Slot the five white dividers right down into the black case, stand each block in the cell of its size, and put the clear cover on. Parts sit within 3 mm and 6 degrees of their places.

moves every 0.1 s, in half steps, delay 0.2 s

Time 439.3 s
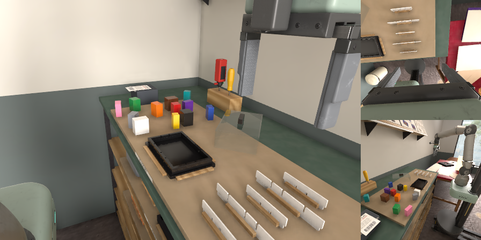C522 R530523317500600500544500410110e440452315

hold
B501500505
B504500518
B509500535
B513500549
B515499559
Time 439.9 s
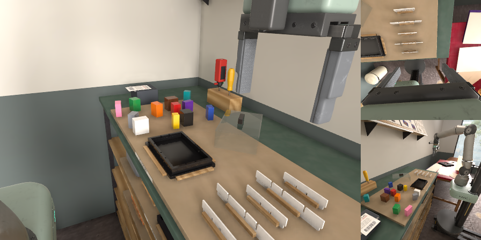C522 R530523322500600500547500412110e441452316

B515498563
B515498563
B514498557
B509498546
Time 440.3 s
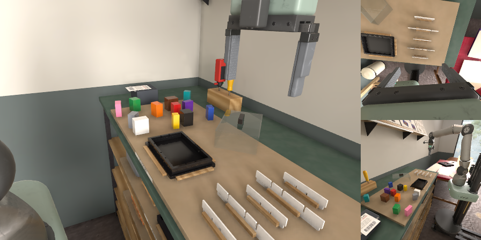C522 R531523348500600500565500424110e445452324

B503499531
B499500514
hold
hold
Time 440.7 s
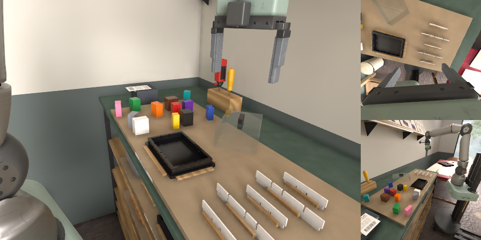C522 R529523360500600500572500430110e445452328

hold
hold
R500504497500496500500
R502510494500488500460
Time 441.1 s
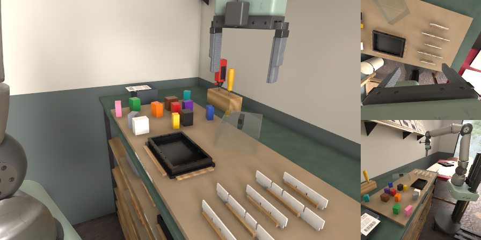C522 R528523360500600500572500430110e445452327

R505528485500472500460
R507548477500456500460
R508564470500440500460
R509574465500430500460
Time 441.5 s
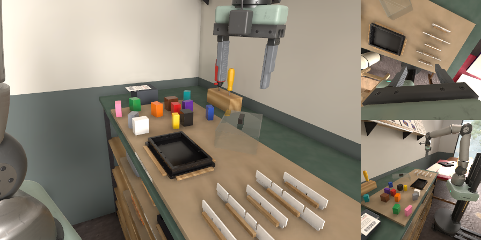C522 R529529357500600500585500447065e446452328

R510578464500428500487
R511576462500428500500
R510576464500428500500
R509576465498432499500
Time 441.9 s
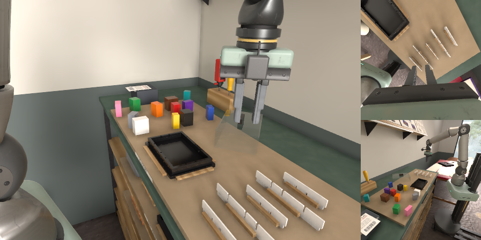C522 R531546349499600500600501499022e450453330

R506576471500446497500
R504576480501460498500
R503578490500478500500
R501576496500492500500
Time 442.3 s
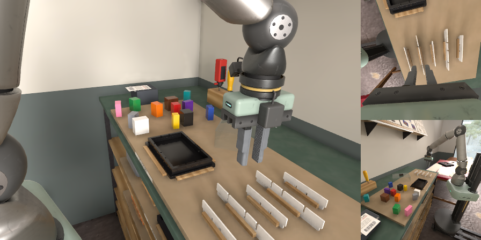C522 R533563343500600500591500540022e458456334

R500572500
R500564500e535520530
R500544500
R500524500
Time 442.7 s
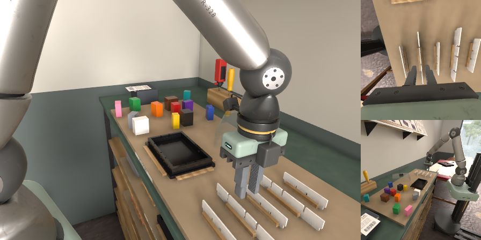C522 R533580342500600500590500544022e466460340

R498510499
hold
hold
hold
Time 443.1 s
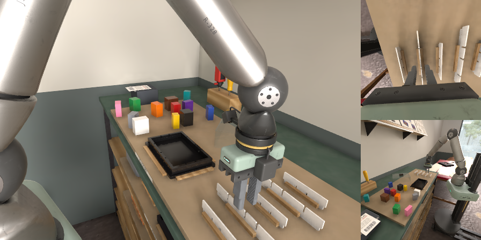C522 R533583342500600500590500544022e468461341

R500512500
R500524500
R500528500
R500526500
R500518500
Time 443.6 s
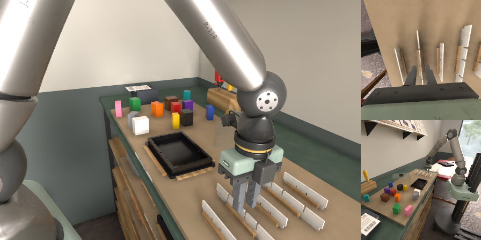C522 R533586342500600500590500543022e470462342

hold
hold
R500500500500498500478
R500502500
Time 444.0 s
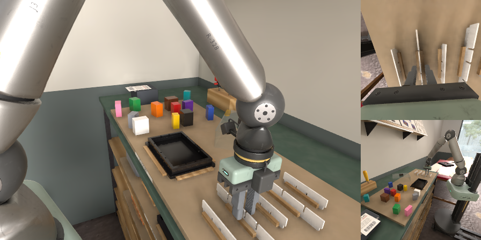C522 R533589342500600500590500544022e472464343

hold
hold
hold
hold
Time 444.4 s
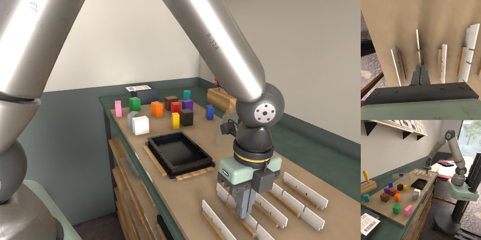C522 R533590342500600500590500544002e472464343

R500490500
R499474502
R492452512
R485438527
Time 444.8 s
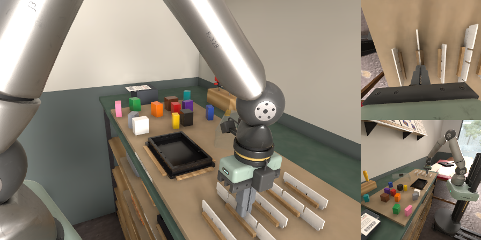C522 R533588342500600500590500544002e472463343

R467452554
R451478579
R442494595
R437498601
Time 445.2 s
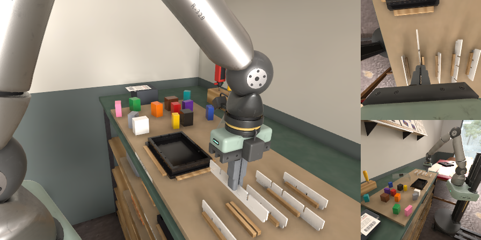C522 R527577351500600500590500544002e462458340

R436500606e464500527
R436502606
R436500603
R437500601
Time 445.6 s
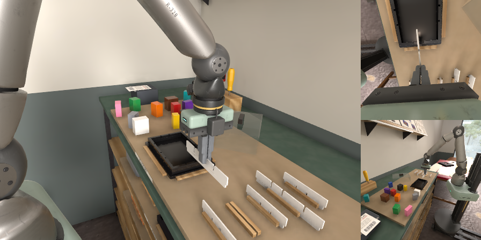C522 R514577374500600500590500544002e454457344

R438500600
R443502591
R458506564
R475512542
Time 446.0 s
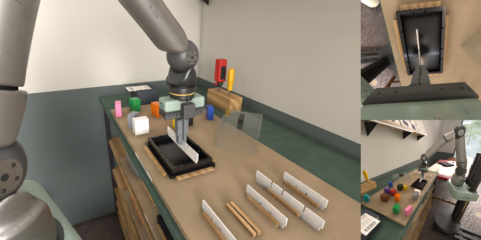C522 R500577397500600500590500544002e448459351

R489518519
R498520506
R500512500
R501504498500502500500
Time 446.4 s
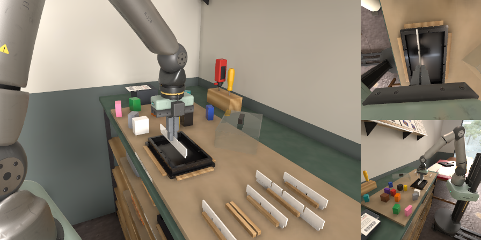C522 R495580405500600500590500544002e447461357

hold
hold
R499508502
R497516500
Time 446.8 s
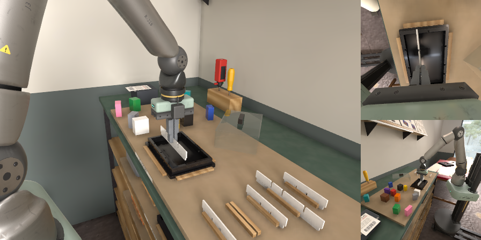C522 R495581404500600500590500544002e448461358

R497520500
R500516500
R500516500
R499514502
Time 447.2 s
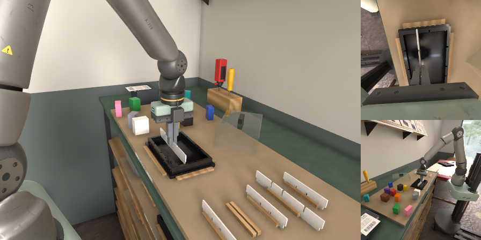C522 R495584404500600501590500543002e449462359

hold
hold
R497506500
R496506499
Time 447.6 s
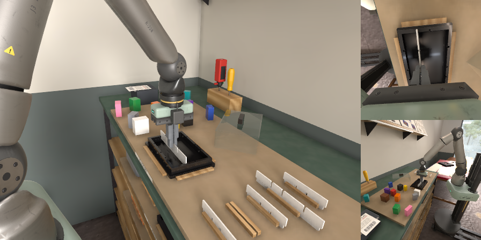C522 R495585404501600499590500544002e448463360

hold
R494506498e497500503
R496506499
R499504502
hold
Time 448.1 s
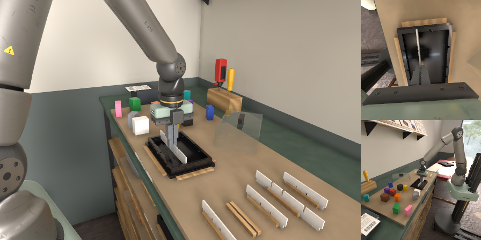C522 R494586404501600499590500544002e448463361

R502500501
hold
hold
R500506500
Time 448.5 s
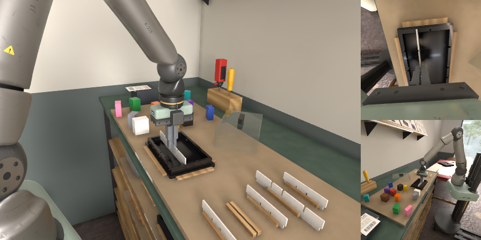C522 R494586404500600500590500544002e448463361

R502510501
R502512501
R500510503
R499508502
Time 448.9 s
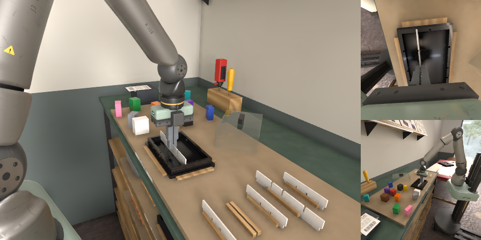C522 R495587404499600501590500544002e449463361

hold
hold
R499504502503500503513
hold
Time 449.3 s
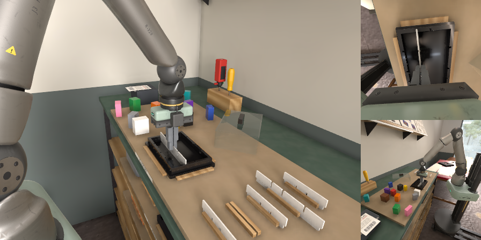C522 R495587404501600499590500544002e448464362

hold
hold
R500494500
R500482500
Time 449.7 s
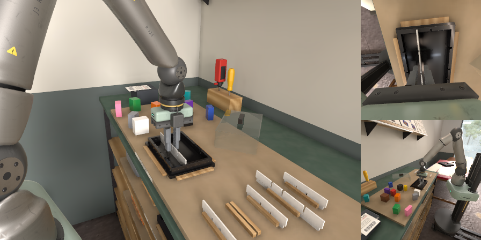C522 R494588405500600500590500544015e449464362

R505472497500500500507
R513466490
R532472478
R555486460
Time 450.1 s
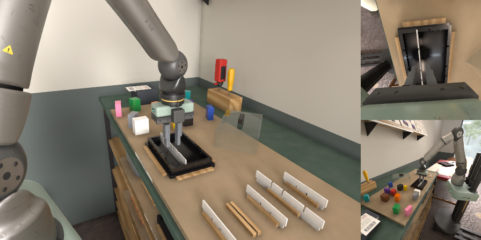C522 R495583404500600500590500544022e448462360

R575498446
R586500437
R591500430
R593500432e544512495
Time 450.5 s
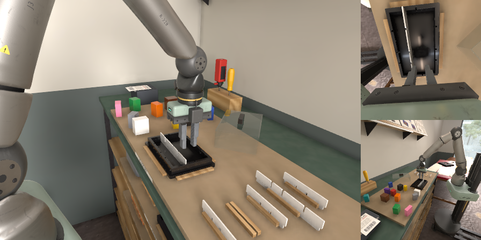C522 R509581394499600500590501544022e453462356

R594500433e545514499
R593500432e549516495
R592500429
R593500432
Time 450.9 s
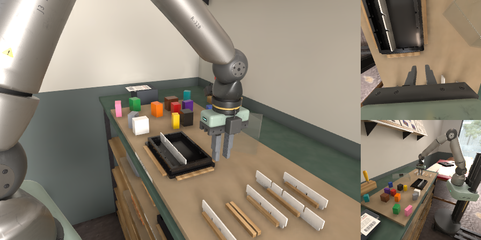C522 R529581379499600500590501544022e463464354

R590500435
R587500435
R574500445
R552502460
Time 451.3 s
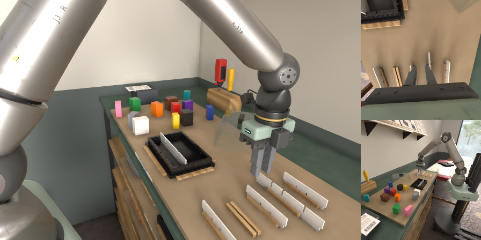C522 R552580362499600500590501544022e479470350

R531506479
R512512492
R501512498
hold
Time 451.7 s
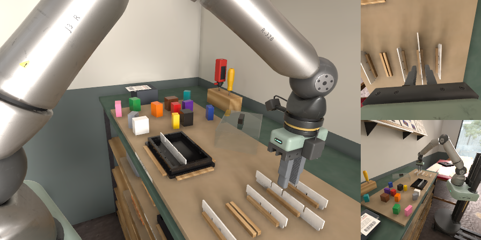C522 R560582356499600500590501544022e485474349

hold
R500500500
hold
R500508500
R500520500501498498500e505508510
R500528500e507510511
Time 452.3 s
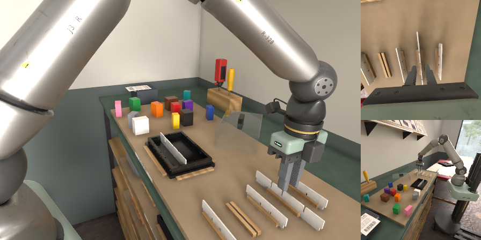C522 R560583356500600500590500544022e485474349

R499530502e510512506
R501524498
R500512500
R500504500500500500478
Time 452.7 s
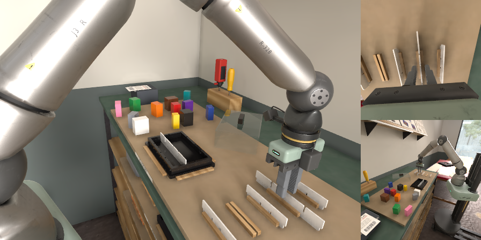C522 R560589356500600500590500544022e487477351

hold
hold
hold
hold
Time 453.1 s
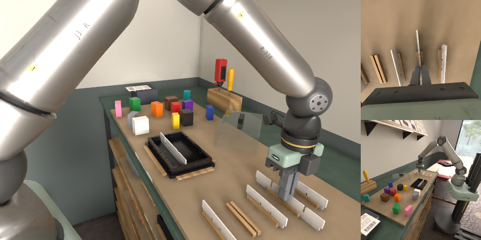C522 R560590356500600500590500544002e488477351

hold
R500490500
R499476502
R496452505500506500500
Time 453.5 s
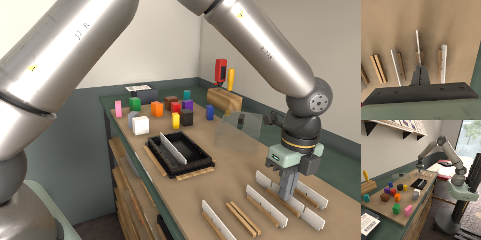C522 R560589356500600500590500544002e487476351

R489436509500516500500
R477448517500534500500
R467472530500550500500
R460488537499562502500
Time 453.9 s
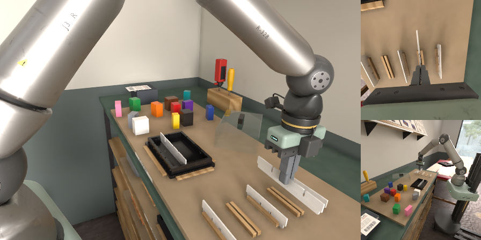C522 R557578358501600501595499531002e481471350

R455496540499568502500
R455500540500570500500e459494536
R453502539500572500500
R452502541499572502500
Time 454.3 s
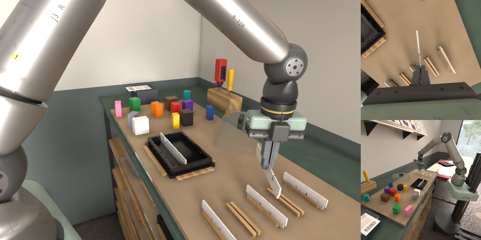C522 R549576366500600500599500488002e474469354

R454500542500570500500
R454500542500570500500
R453500539500572500500
R455500540500572500500e456504530
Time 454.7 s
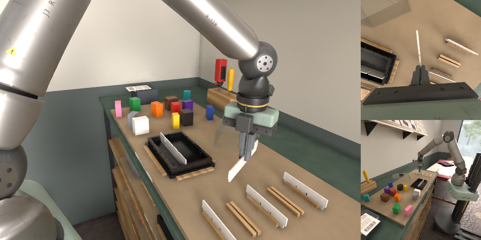C522 R539576375501600500578499437002e465468361

R454500542502572501500e454506532
R454500542502570501500
R453500539500570500500
R453500539500572500500
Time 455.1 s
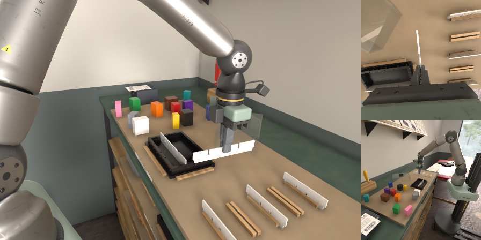C522 R527576385500600500527500404002e452469369

R454500542500572500500
R455500540500572500500e448516530
R453500539500570500500e447518531
R452502541500570500500
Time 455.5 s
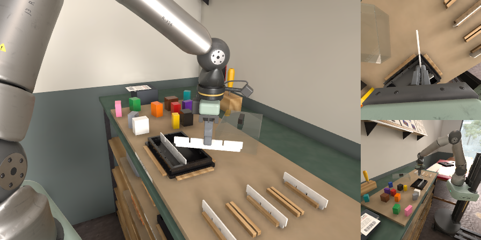C522 R518576393500600500478500402002e444470373

R454502542500572500500
R455500540500570500500
R459502536500564500500
R469512526500548500500
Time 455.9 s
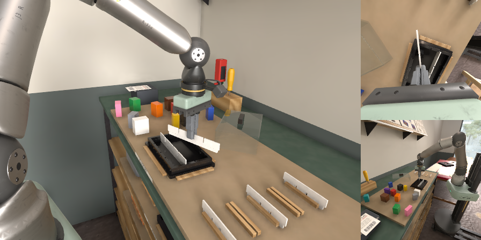C522 R507576402500600500430500428002e432474379

R480520520500532500500
R489522509502518501500
R496522502
R500512500e498510509
